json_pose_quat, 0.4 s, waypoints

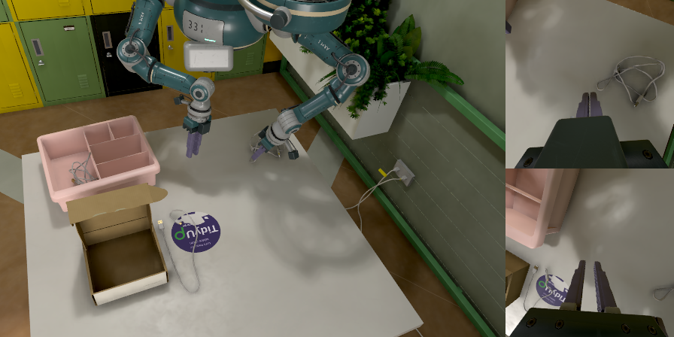R 253 31 853, 17 -6 -98, -93 34 -18, 16. L 142 210 824, -13 -40 -91, -96 26 2, 2. Camera 1058 471 1762, -66 -19 -72, -38 92 10
{"right": {"position": [0.253, 0.031, 0.853], "rotation": [0.050, -0.571, 0.816, -0.073], "gripper": 0.016}, "left": {"position": [0.142, 0.210, 0.824], "rotation": [0.176, 0.594, -0.775, 0.123], "gripper": 0.002}}

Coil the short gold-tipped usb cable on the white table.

{"left": {"position": [0.133, 0.192, 0.768], "rotation": [0.172, 0.655, -0.724, 0.132], "gripper": 0.006}}
